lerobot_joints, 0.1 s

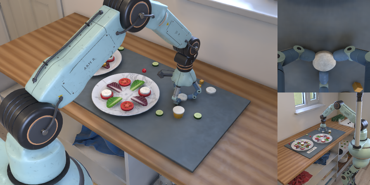R joints 6 50 79 0 45 -11, 586 -65 11, 1 -1 -100, 100 8 1, 37, tips 0 -26 132, 23 14 132, -24 14 132. Torso joints 303. Base. Camera -267 -574 829, 59 51 -63, 65 -76 -2
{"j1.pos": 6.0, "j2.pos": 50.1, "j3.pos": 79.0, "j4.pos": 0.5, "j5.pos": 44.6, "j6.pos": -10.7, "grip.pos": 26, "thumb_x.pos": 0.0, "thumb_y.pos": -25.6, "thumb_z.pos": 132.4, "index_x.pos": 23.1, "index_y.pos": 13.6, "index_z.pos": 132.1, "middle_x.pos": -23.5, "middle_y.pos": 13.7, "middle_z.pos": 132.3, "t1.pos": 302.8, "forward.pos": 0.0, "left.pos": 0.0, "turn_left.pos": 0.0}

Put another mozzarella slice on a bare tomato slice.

{"j1.pos": 6.0, "j2.pos": 48.9, "j3.pos": 79.6, "j4.pos": 0.5, "j5.pos": 45.2, "j6.pos": -10.7, "grip.pos": 16, "thumb_x.pos": 0.0, "thumb_y.pos": -23.0, "thumb_z.pos": 131.4, "index_x.pos": 19.5, "index_y.pos": 11.5, "index_z.pos": 130.2, "middle_x.pos": -19.9, "middle_y.pos": 11.5, "middle_z.pos": 130.5, "t1.pos": 302.9, "forward.pos": -0.1, "left.pos": -0.2, "turn_left.pos": 0.0}
